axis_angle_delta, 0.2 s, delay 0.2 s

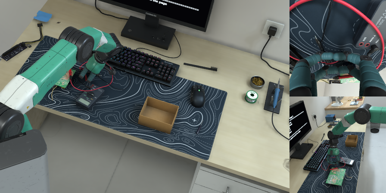R 477 -459 25, 30 29 -91, -69 72 0, 0, tips 18 -15 124, 18 -2 119, -18 7 122, -18 -7 122. Camera -863 123 1581, 55 -37 -75, -45 -89 11

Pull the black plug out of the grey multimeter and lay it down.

position: 0.0 0.0 0.0; gripper: 1.5; thumb: 0.0 -0.4 0.6; index: 0.0 1.4 0.9; middle: 0.0 0.5 0.6; ring: 0.0 -0.5 0.7
